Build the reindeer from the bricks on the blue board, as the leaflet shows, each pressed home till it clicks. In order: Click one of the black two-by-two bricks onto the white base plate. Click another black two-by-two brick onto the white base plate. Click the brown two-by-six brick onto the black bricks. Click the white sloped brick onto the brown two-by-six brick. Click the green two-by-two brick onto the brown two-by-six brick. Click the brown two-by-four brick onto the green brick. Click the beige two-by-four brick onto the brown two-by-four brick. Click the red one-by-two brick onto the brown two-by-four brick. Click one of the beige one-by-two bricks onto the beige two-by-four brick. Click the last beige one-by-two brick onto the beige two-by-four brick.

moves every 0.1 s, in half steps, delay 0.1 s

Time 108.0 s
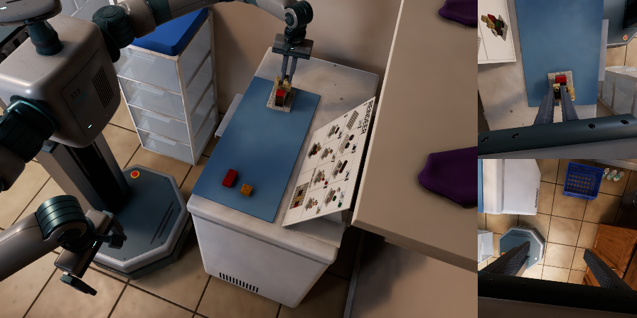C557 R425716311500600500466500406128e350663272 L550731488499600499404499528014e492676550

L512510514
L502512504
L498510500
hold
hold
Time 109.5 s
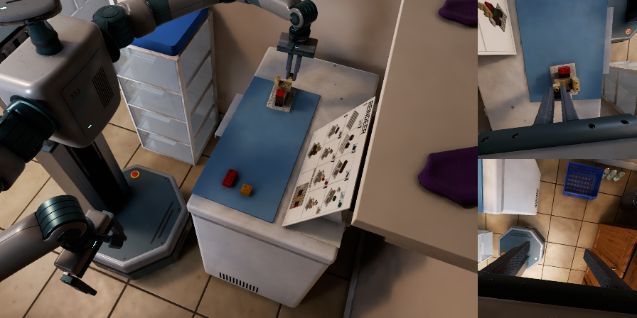C557 R425716311500600500466500406128e350663272 L554734492500600500404500529014e492677550

L496520502e498504502
L496528502e498508502
L498526502e500512500
L498520502e502510498
L498514500e502506498
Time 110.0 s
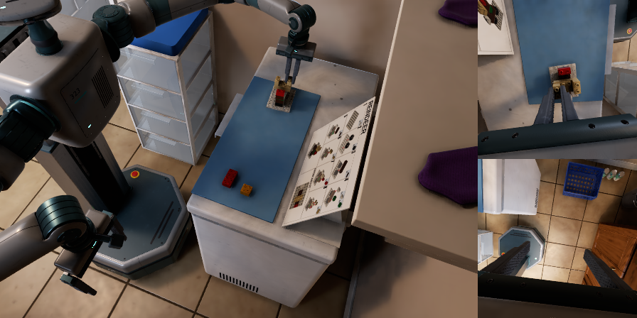C557 R425716311500600500466500406128e350662272 L553738492500600500404500530014e492678551

L498510500
L498506502
L498506502
L498506502
L498508502
hold
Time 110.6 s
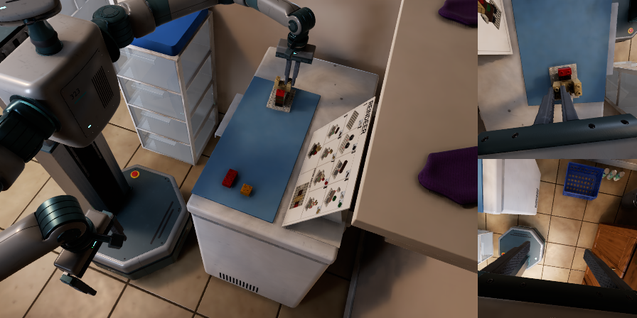C557 R424716311500600500466500406128e350662272 L553740492500600500404500529014e492679551

hold
L498496502
L498486502
L498484502
L498488502
L498498502
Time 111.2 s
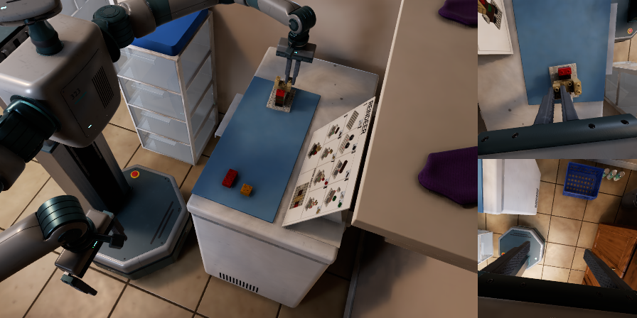C557 R425716311500600500466500406128e350662272 L553739492500600500404500529014e492678551

L498506502
L498508500
L498508500
L498508500
L498508502
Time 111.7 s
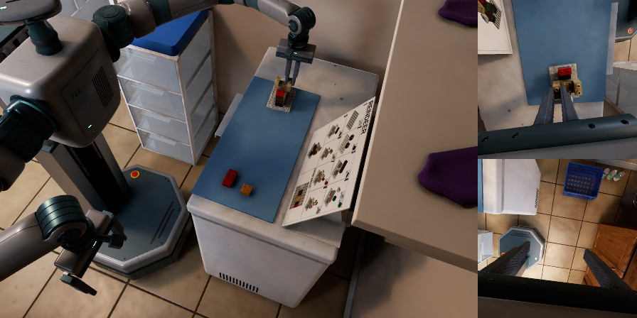C557 R425716311500600500466500406128e350662272 L553740492500600500404500529014e492679551

hold
hold
hold
L498508502
L498510502
L498510502
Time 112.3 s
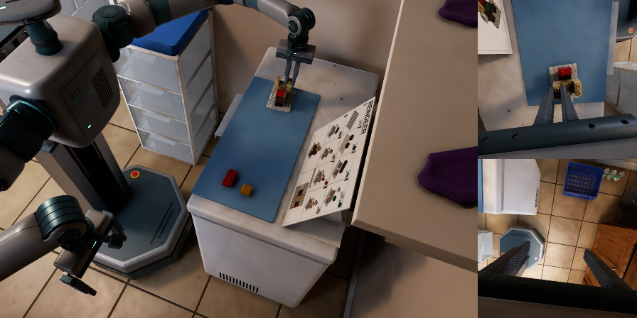C557 R424716311500600500466500406128e350662272 L553741492500600500404500530014e492679551

hold
hold
L498502502
L498500502500500500515
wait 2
L496496500
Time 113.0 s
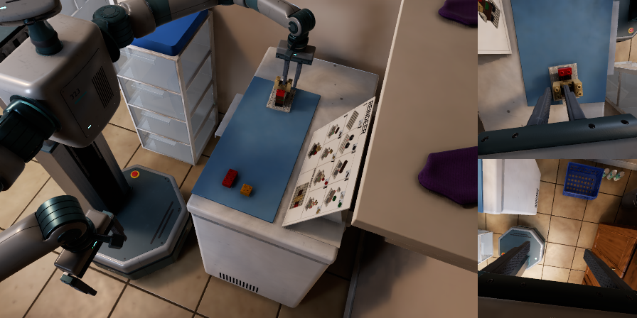C557 R425716311500600500466500406128e350662272 L553742492500600500404500530029e492680551

L496492500
L498478500
L496460500
L486434500
L474416501500500500540
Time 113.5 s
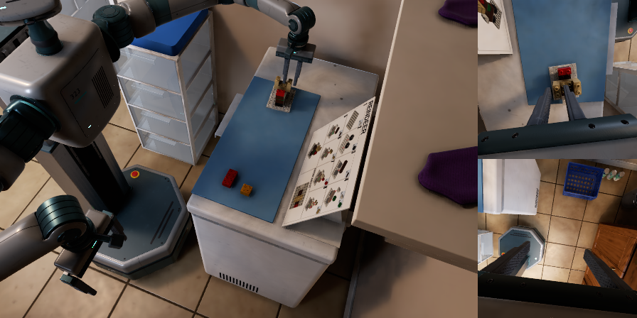C557 R425716311500600500466500406128e350662272 L553739492500600500404500530029e491678551

L462418501500500500540
L452432502500500500540e487468516
L434440500500500500515e479474527
L416444501
L398452501
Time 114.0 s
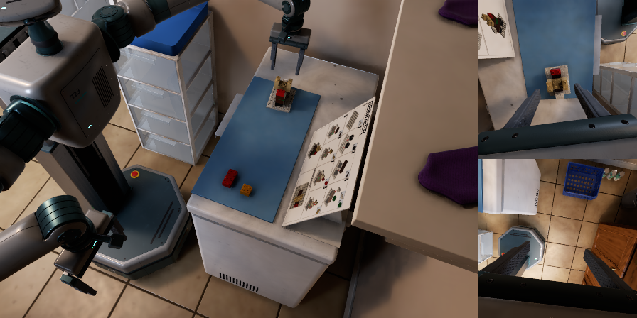C557 R425716311500600500466500406128e350663272 L545723492501600500404501529080e489672555

L392464501
L406478501
L428490500
L458496499
hold
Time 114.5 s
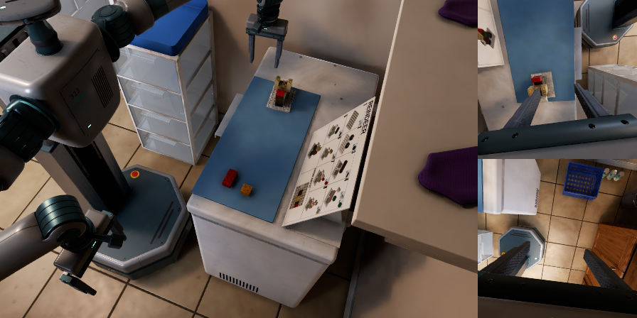C557 R424716311500600500466500406128e350662272 L526716492501600500404501529080e482671562

L492500500
hold
hold
hold
hold
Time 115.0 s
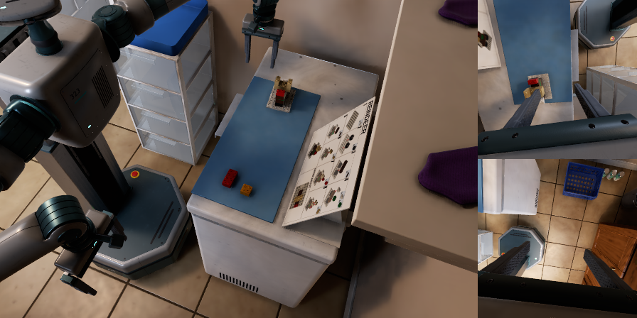C557 R425716311500600500466500406128e350662272 L523716492500600500404500530080e481671563

hold
hold
hold
hold
hold
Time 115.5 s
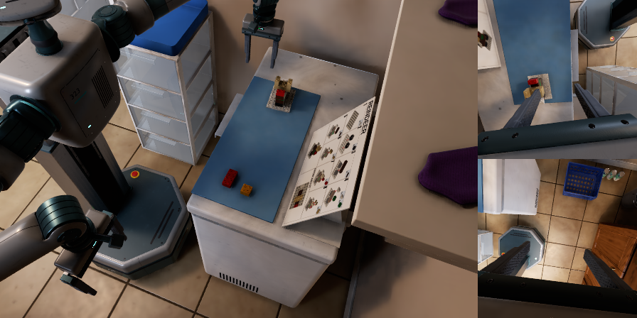C557 R425716311500600500466500406128e350662272 L523716492500600500404500529080e481671563

done
